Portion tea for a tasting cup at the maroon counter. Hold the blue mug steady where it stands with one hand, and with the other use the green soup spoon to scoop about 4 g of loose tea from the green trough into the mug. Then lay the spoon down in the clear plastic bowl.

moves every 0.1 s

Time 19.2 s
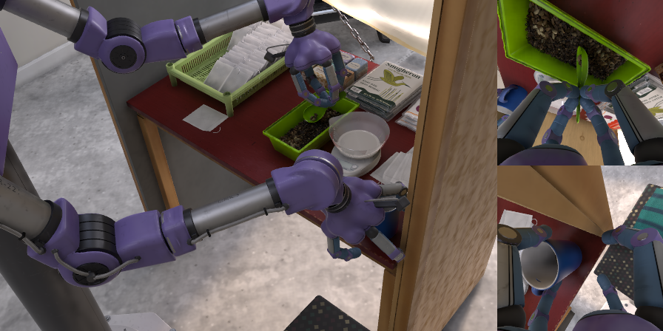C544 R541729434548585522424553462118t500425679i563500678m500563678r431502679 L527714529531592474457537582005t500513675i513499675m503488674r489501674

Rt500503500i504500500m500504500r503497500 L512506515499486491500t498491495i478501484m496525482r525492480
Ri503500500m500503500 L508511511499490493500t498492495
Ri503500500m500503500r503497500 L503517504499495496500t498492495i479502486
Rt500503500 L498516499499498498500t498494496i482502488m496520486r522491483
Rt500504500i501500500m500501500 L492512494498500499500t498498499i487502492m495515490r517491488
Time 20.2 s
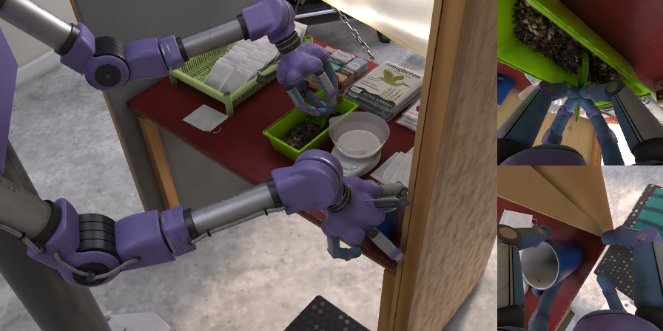C544 R541729434548585522424553462116t500425679i561500678m500561678r432503679 L525721529545585473451548573006t500513675i513499675m503488674r489500674

Rt500504500i504500501m500504501r504496500 L487500491493502500500t498498499
Ri504500500m500504500r503496500 L490498494491502503500t498498499
Rt500503500i504500500m500504500r503496500 L495495499488501507500t498498499
Ri503500500m500503500r503497500 L501492504485500511500t498496498i483501489m495520486r520492485
Rt500503500r503497500 L503492506484500512500t498494497i481501487m495523484r523492483
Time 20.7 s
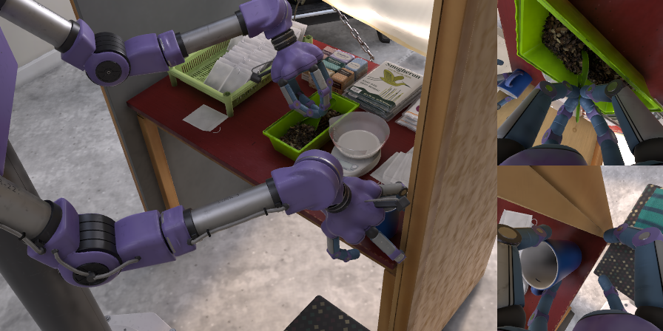C544 R541729434548585522424553462122t500425679i566500678m500566678r431502679 L521720526537582456448557563006t500513675i513499675m503488674r489501673

L504491508484499512500t498496498i483501489m495520486r520492485
Rt500505500i498500500m500498500r506497499 L504492508485497511500t498494497i481501487m495523484r523492483
Rt500506500i496500500m500496500r509497499 L503493509485495510500t498492495i478501484m495525481r525492480
Rt500507500i495500500m500495500 L501494509484494509500t498497499i485501490m495519487r519491486
Ri497500500m500497500r508497500 L500494510484493508500t498497498m495518488r519492486
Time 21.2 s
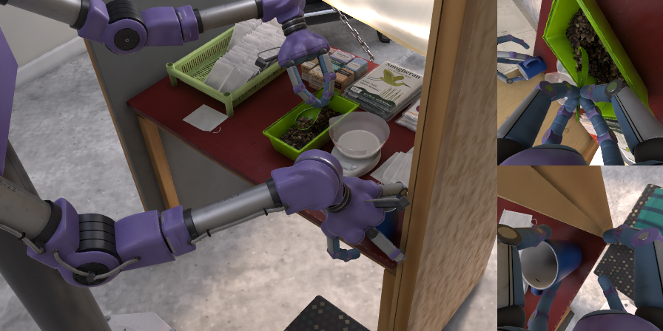C544 R541729434548585522424553462120t500424679i564500679m500564679r431501679 L522715529527572436433562541005t500513675i513499675m503488674r490501673

Rt500506500i501500500m500501500r506497500 L499494509484492507500t498497498
Rt500504500i503500500m500503500r504497500 L498494508484492506500t498497498m495519487
Ri504500500m500504500r503497500 L497494508484492505500t498497499
L497494508484491505500t498498499i486501491m495517488r518492487
Rt500503500i503500500m500503500 L496495506484491505500t498498499
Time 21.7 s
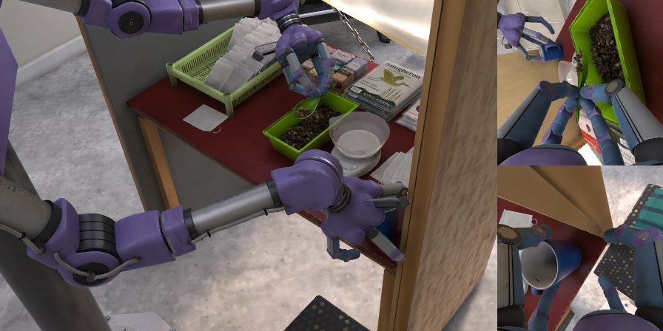C544 R541729434548585522424553462122t500425679i566500679m500566679r431501679 L521711533531553421423563512006t500513675i513499675m503488674r489501673

Rr503498499 L495495506484491504500t498498499
Rt500504500i499500500m500499500r505498499 L495495506484491503500t498498499
Rt500507500i495500500m500495500r509497499 L495495505484491502500t498496498i483501489m495520486r521492485
Rt500509500i492500499m500492499r512497499 L496495504485492502500t498494497i481501487m495523484r523492483
Rr511497499 L496496504488494501500t498492495i478501484m495525481r526492480
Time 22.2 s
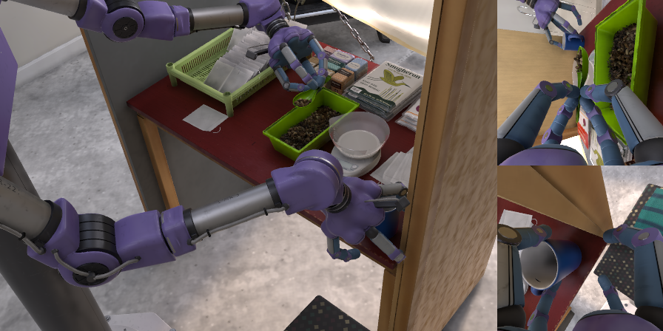C544 R541729434548585522424553462119t500425679i563500678m500563678r431501679 L519708536542531415420557482005t500513675i513499675m503488674r490501673

Rt500507500i499500500m500499500r508497500 L498497502491496501500t498497499i485501490m495519487r520491486
Rt500505500i503500501m500503501r505496500 L499499501495498500500t498498499i486501491m495516489r517491487
Rt500504500i505500501m500505501r504496500 L500500500498499500500t498499499
Rt500503500i505500500m500505500r503496500 Lt498498499m495518488r518492487
Ri504500500m500504500r503497500 Lt498498499
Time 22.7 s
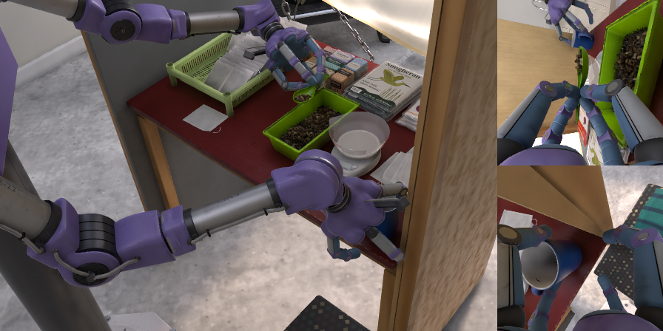C544 R541729434548585522424553462120t500425679i564500679m500564679r431502679 L518707536546524414421555473006t500513675i513500675m503488674r489501673

Rt500503500r503497500 Lt498498499
Ri502500500m500502500r503498500 Lt498498499
Rt500505500i499500500m500499500r505498499 L501499498t498498499
Rt500506500i496500500m500496500r508497499 L502499494t498498499
Rt500507500i494500500m500494500r510497499 L505498487500499500500t498498499m494518488
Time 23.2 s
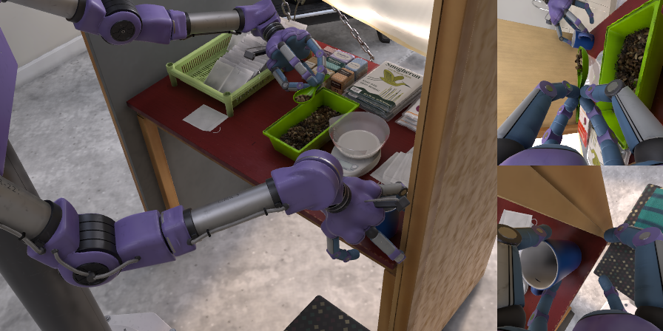C544 R541729434548585522424553462122t500424679i566500679m500566679r431501679 L519706535546524414421555474006t500513675i513500675m503488674r490501673

Ri496500500m500496500r508497500 L508496480500498500500t498498499
Rt500506500i500500499m500500499r506497500 L512494473500497499500t498498499
Rt500505500i503500500m500503500r504497500 L515494467500497499500t498498499
Rt500504500i504500500m500504500r503497500 L517493462500497499500t498498499
Rt500505500r505497500 L517493460500496500500t498498499
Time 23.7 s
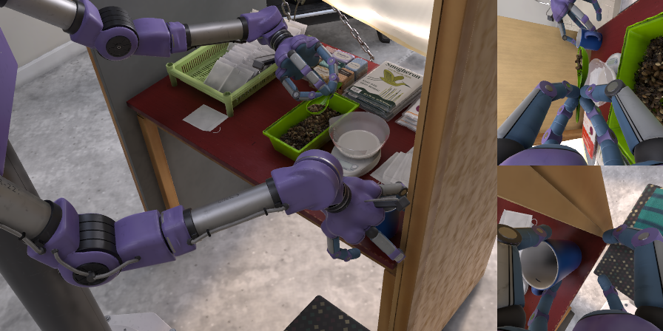C544 R541729434548585522424553462120t500425679i565500678m500564678r431502679 L526704520549524416423556470006t500513675i513500675m503488674r489501673

Rt500508500i496500500m500496500r510496499 L517494460500496499500t498498499
Rt500510499i492500499m500492499r513496498 L517496460500496499500t498498499
L518497459500496499500t498498499
L518498459500496500500t498496498i483500489m494521486r521492485
Rt500508500i499500500m500499500r511495499 L518501459500497500500t498494497i481500487m494523483r523492482
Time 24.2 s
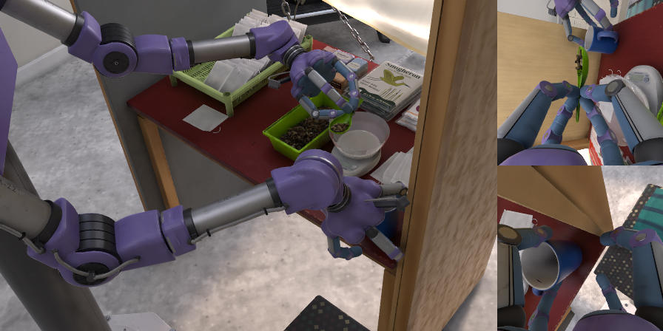C544 R541729434548585522424553462112t500426678i558500678m500558678r433503678 L536702499555524420425557465006t500513675i513499675m503488674r490501673

Rt500506500i503500500m500503500r508495499 L518502460501497499500t498492496i478501485m494526481r526492480
Rt500504500i505500501m500505501r506495500 L518503460501496499500t498492496
Rt500504500i506500501m500506501r504495500 L517505460500496500500t498492496m494524483r525492481
Rt500505500i503500500m500503500r507495499 L517506460500496500500t498493495m494523483r523492482
Rt500509500i496500500m500496500r511494499 L516506462500496499500t498493495
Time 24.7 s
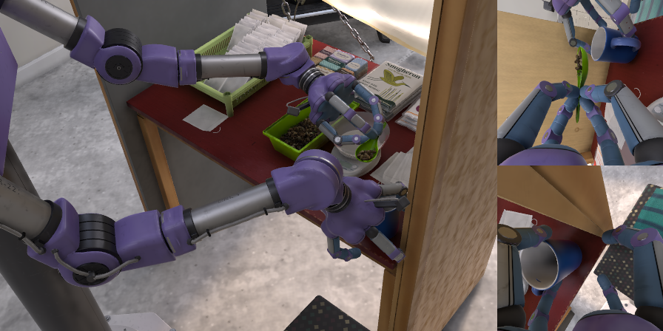C544 R541729434548585522424553462118t500425678i563500678m500563678r432502679 L546703478560523424428557461005t500512675i513499675m503488674r490501673

Ri495500499m500495499r512495499 L514506467501497499500t498493495
L512505474501497500500t498492496i481502487m493523483r524491482
L508503483t498492496
Rr510494499 L504502489t498493496r523491482
Rt500507500i501500500m500501500r509494499 L502501495t498494497i479501486m494522485r522491484
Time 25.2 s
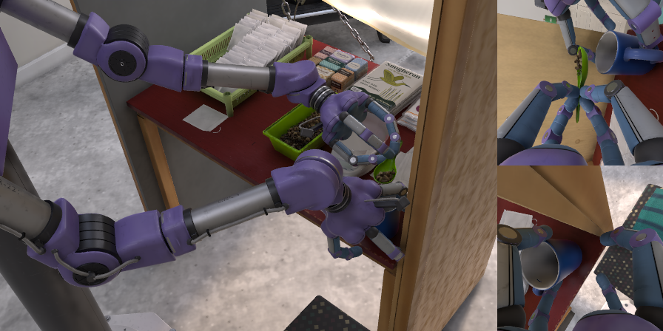C544 R541729434548585522424553462113t500426678i559500677m500558677r433502679 L552706466563523426430558459005t500512675i513499675m503488674r490500673

Ri502500501m500502501r508494499 L501500498t499499499i486501491m493515490r515491489
Ri503500501m500503501r507494499 Lt499499499m493516490r516491489
Rt500507500 Lt499499499m493519487r518492487
Ri501500500m500501500r508494499 Lt499498499
Rt500508500i499500500m500499500r510494499 Lt499498499
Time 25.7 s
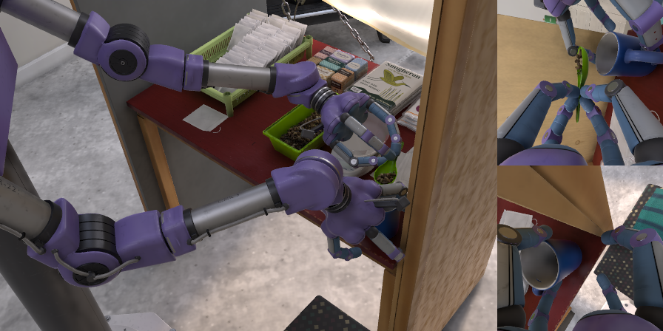C544 R541729434548585522424553462116t500426679i561500678m500561678r432502679 L552706465563524426430558459006t500513675i513500675m503488674r489501674

Rr511494499 Lt499498499
Rt500509500i497500500m500497500r512494499 Lt499498499
Lt499498499
Rr510494499 L501500499502501498500t499498499
Rt500508500i501500500m500501500r509494499 L501499498504502495500t499498499
Rt500506500i503500500m500503500r506494499 L501497497508503492500t499498499
